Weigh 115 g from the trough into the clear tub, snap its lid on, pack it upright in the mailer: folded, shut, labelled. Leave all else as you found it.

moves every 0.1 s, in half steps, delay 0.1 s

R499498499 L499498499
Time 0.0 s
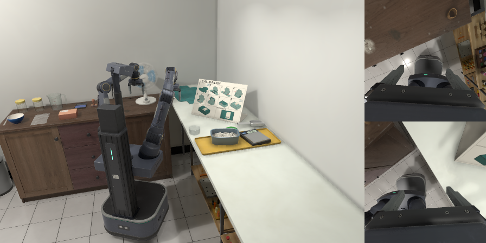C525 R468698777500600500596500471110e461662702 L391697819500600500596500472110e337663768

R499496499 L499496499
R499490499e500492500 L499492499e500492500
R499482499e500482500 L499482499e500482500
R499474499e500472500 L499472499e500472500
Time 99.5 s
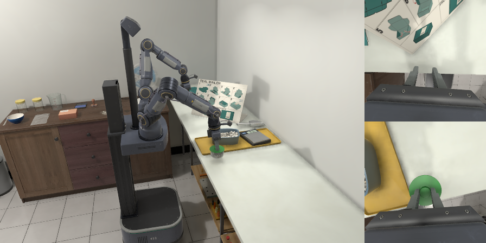C525 R536713606510599500502500400028e472609582 L501691764517599503514500401036e428587762

R498540502 L499500490502530500540
R498544502 L500498486504536503540
R498534500500500500518 L498498486504536503540
R498518500e507516491 L498498488502536502540
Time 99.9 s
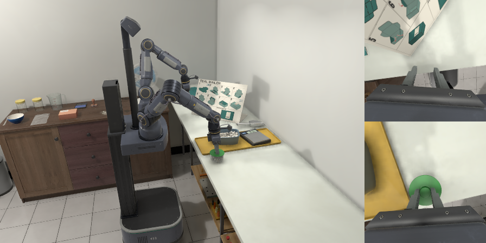C525 R536721606510599500502500400028e475612581 L502691762516599501494502400050e429587762

Re501510492 L498500488502536502538
L500500488504536503500
L500500488504536503500
L500500488502536502500
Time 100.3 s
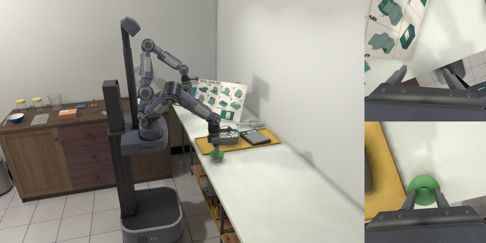C525 R536722606510599500502500400046e476614580 L502691760514599499468504405096e430587762

R498492500 L498498488502536502500
R498464500 L498498488504538503500
R498434500 L498500488504536503500
R498416502 L500500488502536502500
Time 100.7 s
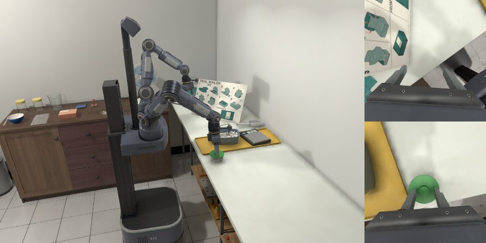C525 R536720606510599500502500400046e475612581 L502691757512599497447504416096e431587762

R497420508500498500514 L500498488502536502500
R486446540502492498500 L500498488502536500500
R475472577503486494500 L498500488504536501500
R466486594501482494500e495484519 L498500488504534503500
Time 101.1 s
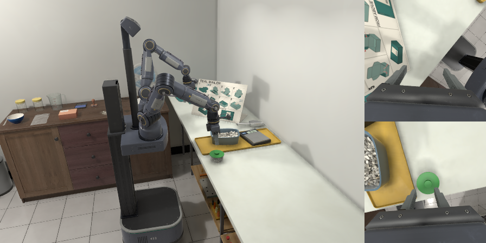C525 R535704612511599501506501400047e467604585 L502691754510599496424505435096e433588762

R467488598501480494500 L498500488502536502500
R467488598503480494500 L500498488502536502500
R468488596503482494500 L500498488504536503500
R465488598503480494500 L500498488504536503500
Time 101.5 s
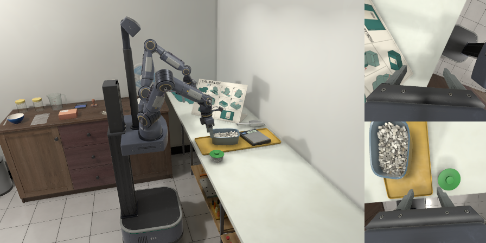C525 R528702632515599504520501402060e467601590 L502691751506600496410504457096e434588763

R466488596503480494500 L500500488502536502500
R466488596503482494500e525500520 L498500488502536502500
R466488596503482494500e533504521 L498500488504536503500
R467488598503482494500e536504528 L500498488504536503500
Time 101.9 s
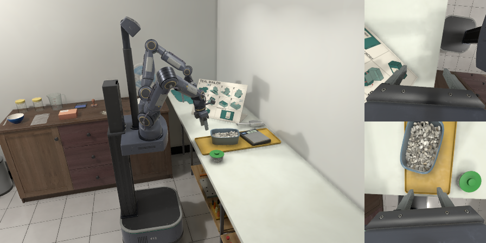C525 R522700650519598507532501405060e470599595 L503691749504600497402503480096e437588763

R468488596503480494500e539504534 L500498488502534502500
R466488596501480494500e543506539 L498498488502534502500
R467488590501482494500e541506540 L498500488504536503500
R479492558503490496500 L500500488504536503500
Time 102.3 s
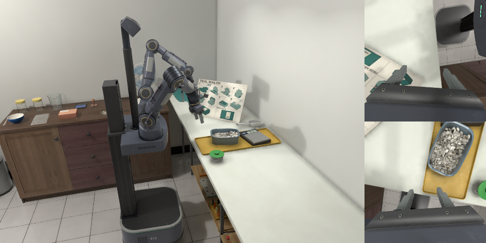C525 R514697673522597511547500412060e479600602 L503691746501600498400501509096e439589762

L500498488502534500500
R498498500 L499498492500520500500
L498498498500508500500
L498498500
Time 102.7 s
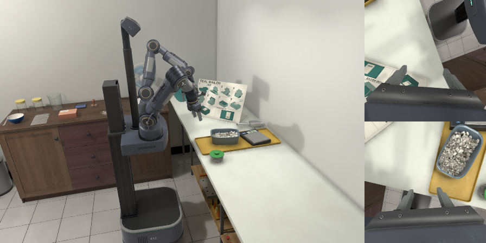C525 R513696678523597513549500413060e482600605 L503691744500600500404500528096e440589762

hold
B500500501
B501504508
B502511522
B504520538
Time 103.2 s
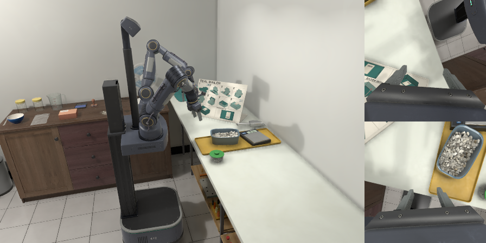C525 R513696679522597513550500413060e482600606 L502691745500600500404500528096e439589763

B505527552
B506533563
L497500503 B506535569
B506537573
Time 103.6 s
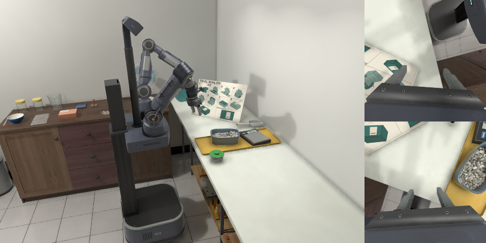C525 R513696704520597516561500421060e492601627 L493691768500600500401500514096e428589776

B505536571
B505534566
B504529556
B504522543
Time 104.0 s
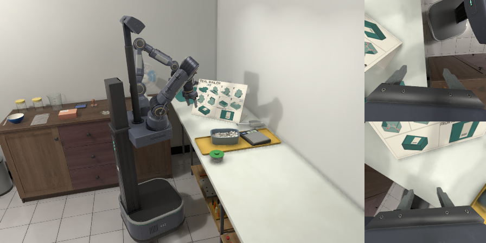C525 R507696735517597519575500434060e501600659 L475691794500600500400500496096e407589792

B503514528
B502506514
B503504511
B508507521
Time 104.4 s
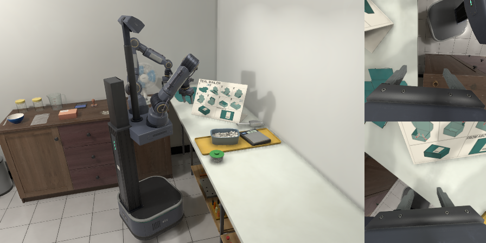C525 R500696754515597521582500442060e503600674 L462691809500600499401500484096e398589798

B515514538
B520520551
B523524562
B525526568
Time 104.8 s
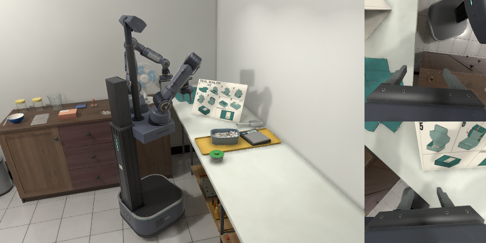C525 R497696769512597523587500451060e508601691 L454691821500600500403500475096e391589804

B526527573
B525526570
B523524564
B521521557
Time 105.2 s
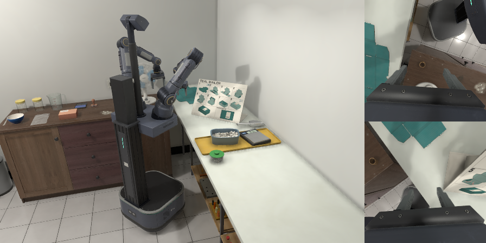C525 R486697801508597525595500470060e513600726 L433691843500600499410500456096e375589813

B516516543
B511510529
hold
hold
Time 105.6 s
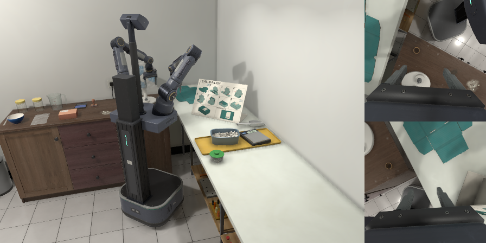C525 R475696821504597525598500483060e512600750 L417691855501600499417500444096e364589817

hold
hold
hold
hold
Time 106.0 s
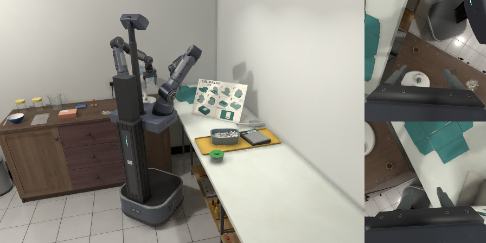C525 R475696820504597526599500483060e512600750 L417691855500600500417500444096e364589817

hold
hold
hold
R501500506499500503500
R503502517499502505500e504506514
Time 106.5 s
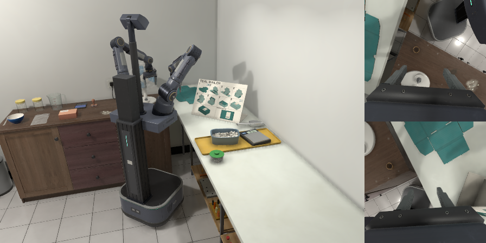C525 R475696821504597525599500483060e512600750 L417691855500600500417500444096e364589817

R507506528497502507500e504510523
R511508542496504509500e505514532
R516512554495504512500e507520540
R523518566497504514500e506524550
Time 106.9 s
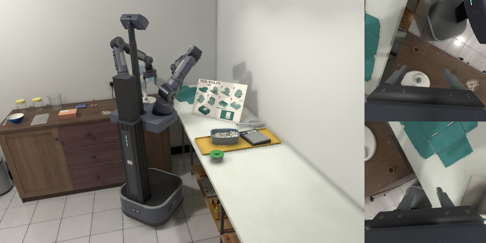C525 R477698828499597523598506480060e513603755 L417691855500600500417500444096e364589817

R531526575497506514500e505528555
R539530581497506514500e502532562
R549536587500506512500e497536565
R559542591502504508500e492538568
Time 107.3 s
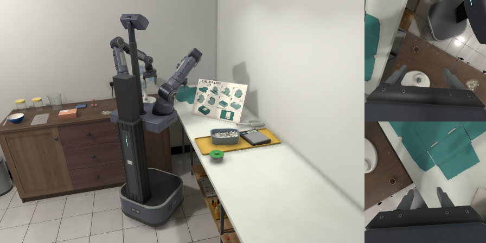C525 R483703842490597520596514477060e514608766 L417691855500600500417500444096e364589817

R565544589504504502500e486540571
R569544589506502499500e481540570
R573542587509500495500e475542568
R570536582510498489500e472542563
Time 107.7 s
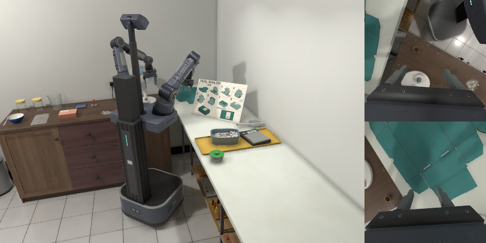C525 R499714864488597523595518475060e511617781 L417691855500600500417500444096e364589817

R569528580512496486500e469540561
R560518574512492486500e469538553
R554510568513490483500e469536549
R542504559511490484500e470532539
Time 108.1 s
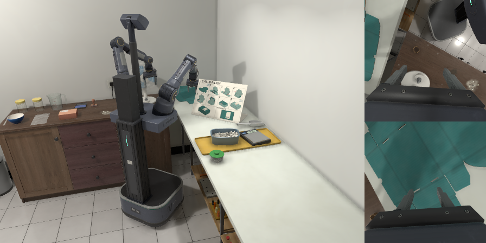C525 R513719881495595530598511481060e505626794 L417691855500600500417500444096e364589817

R531498549511492484500e476526530
R524496540508492486500e478522522
R515496526506494490500e482516517
R509496515504496495500
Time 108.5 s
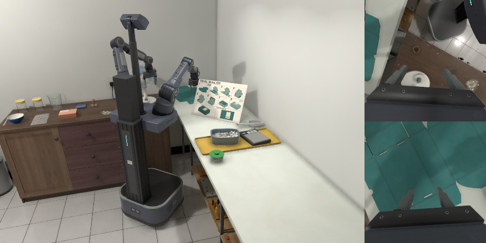C525 R519720890503594535599502487060e500631800 L417691855500600500417500444096e364589817

hold
R500498500502500499500
hold
hold
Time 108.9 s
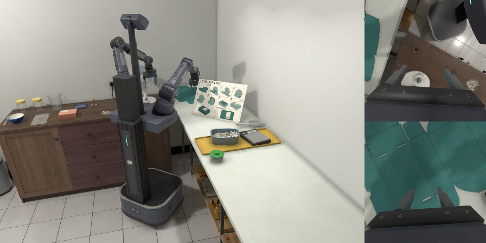C525 R520720893504593537599500488060e499632802 L417691855500600500417500444096e364589817

R500526496 L533520520500506500500
R501554495 L567540542502510499500
R502560496 L584552550502512499500
R502546499 L584550550501514497500
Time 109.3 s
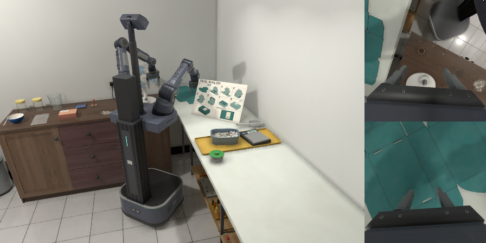C525 R520725892504593537599500488060e499635803 L424695859500600500415500447096e370591824

R497536499 L581548550501514497500
R497532499 L579548551502512499500
R499520498 L582550551503512498500
L583550553502514496500
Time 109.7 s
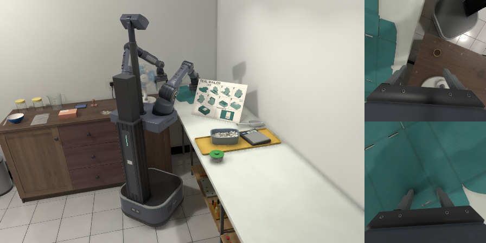C525 R520732893505592538599500488060e500640804 L441706870501600500411501455096e385601838

L583552553501514497500
L580550552502512499500
L583550553503512498500
L583548553503514498500
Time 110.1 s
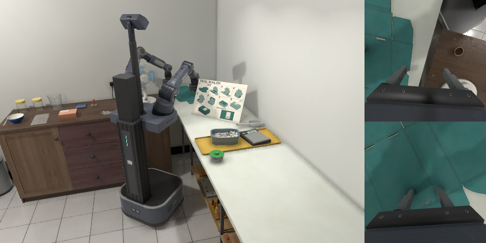C525 R520732893505592538599500488060e500640804 L458717881502600500407502464096e400615848

L582548551501514497500
L574544547501512497500
L548528530
L518508510
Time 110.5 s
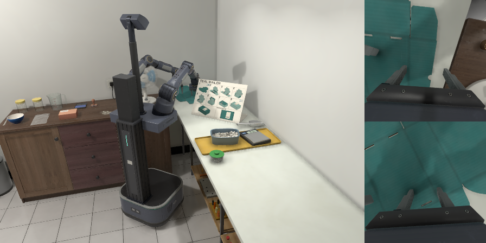C525 R520732893505592538599500488060e500640804 L476728893504600500404504474096e414634853

hold
hold
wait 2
L498498501
hold
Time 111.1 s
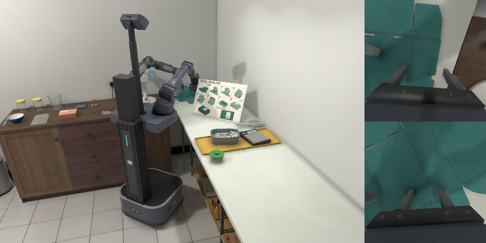C525 R520732893505592538599500488060e500640804 L477729893504600501404504474096e416637853

L498498501
hold
hold
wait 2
L502502499
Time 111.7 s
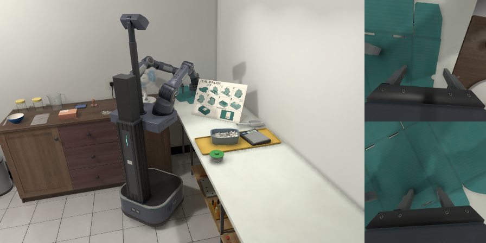C525 R520732893505592538599500488060e500640804 L477728894504600501404504473096e416637853

L504518500
L507532500
L510526501
L514510503
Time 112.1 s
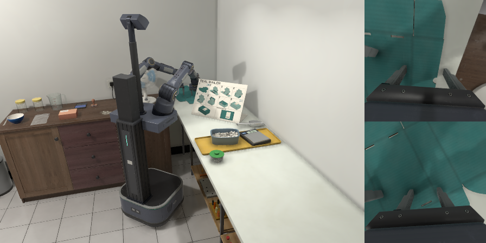C525 R520732893505592538599500488060e500640804 L478732894504600501404504474096e417640854

L518502503
L520500502
L515500502
hold
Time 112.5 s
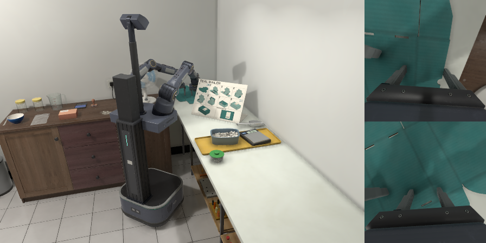C525 R520732893505592538599500488060e500640804 L481733895503600501404503473096e420644853

hold
L507498500
L510498501
hold
hold
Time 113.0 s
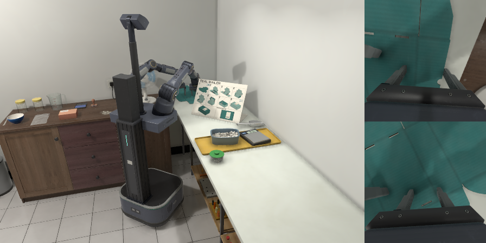C525 R521732893505592539599500488060e500640804 L482733895503600501404503474096e421645853

hold
L507486500504500491500
L509474499504500484500
L512464500504500484500
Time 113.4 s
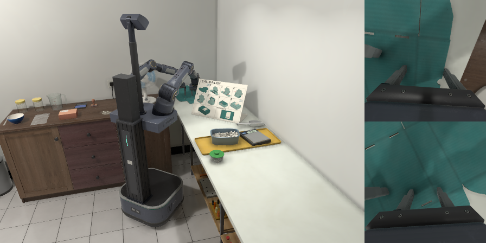C525 R521732893505592539599500488060e500640804 L482733895504600501404504474096e420644853

L513458499503500486500
L519454500503500489500
L525452504503500489500
R493520492 L524462505
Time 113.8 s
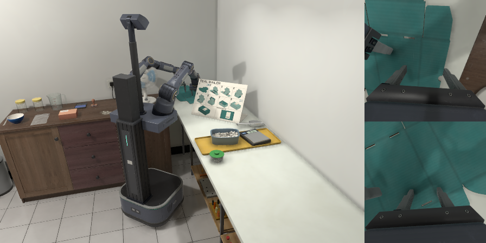C525 R521732893505592539599500488060e500640804 L484725896513599504404514474096e416637853

L517466506501500495460
L489468497503500486460
L455478487506500475460
L430510481508498467500
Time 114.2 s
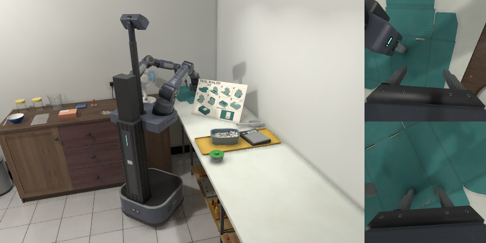C525 R521732893505592539599500488060e500640804 L487718896519598505405520475096e414634853

L429546479509500464460
L449564484508500467460
L473560490508500470474
L504534500506500475500
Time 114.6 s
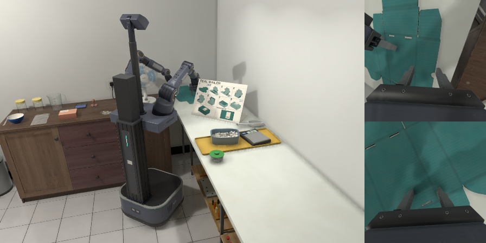C525 R520732893505592539599500488060e500640804 L474725893542590512413544476056e393625857

L524508505506500483500
L525492504
L510476501501500497500
L513460502
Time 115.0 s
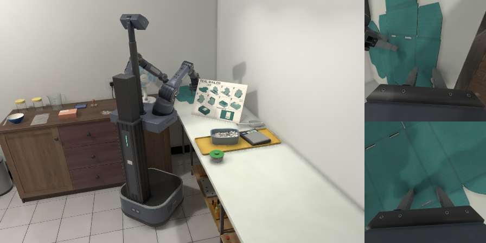C525 R520732893505592538599500488060e500640804 L476729893553583515419555478036e390629860

L519456505
L536456509498500504500
L548460511498500508500
L558474512498500508500
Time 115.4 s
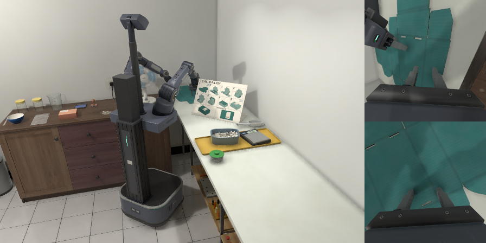C525 R520732893505592539599500488060e500640804 L480720895553584514419555478036e391627858

L563486516498500508500
L564502518
L563512516
L559526514
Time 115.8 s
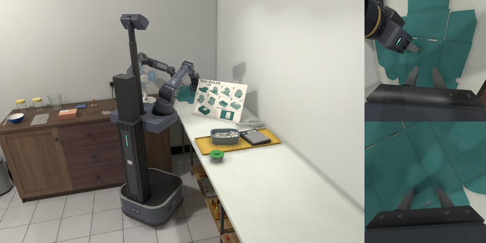C525 R520732893505592539599500488060e500640804 L491717898548587513417550477036e403631857

L549536513
L530526508
L507506500
L483474494
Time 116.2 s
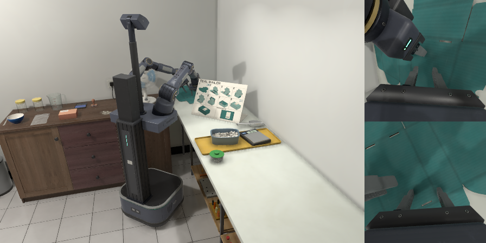C525 R520732893505592538599500488060e500640804 L503724901548587513416550477036e413642857

L463454489499500503500
L448448487499500510500
L441458484496500516500
L438462481494500522500
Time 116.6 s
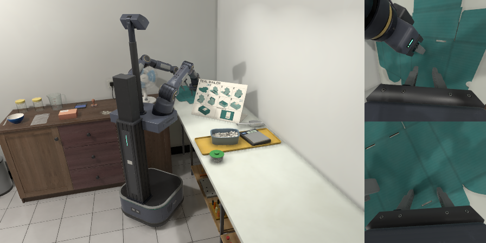C525 R520732893505592539599500488060e500640804 L497716899546588513415548477036e407633856

L440464482493500523500
L461476489
hold
L498500497499500503500
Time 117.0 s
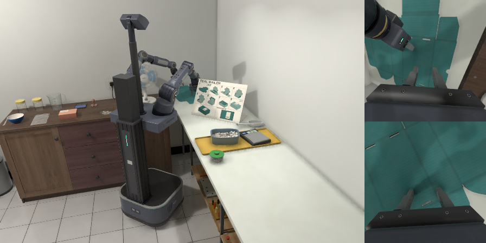C525 R520732893505592539599500488060e500640804 L486709896534594510410535475036e403625853

hold
hold
R495524496 L490524499497502511540
R497526499 L480550498494502522540
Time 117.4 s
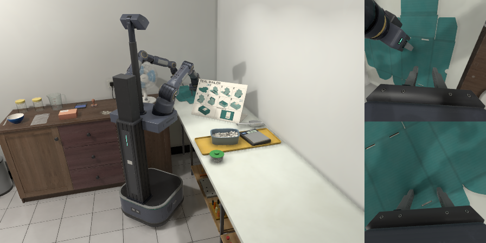C525 R520732893505592539599500488060e500640804 L486709896533594509409534475036e404625853

R497528499 L476562495492500526540
L477560497492500526540
R496528493 L476560495493502527540
L478558494495502526539
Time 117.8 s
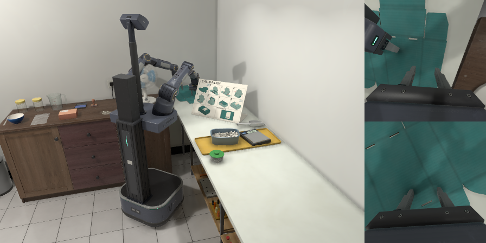C525 R520732894505592539599500488060e500641805 L482719896519598505405519475049e411633854

L489552497496500516500
L501544502
L509528504
L514510503
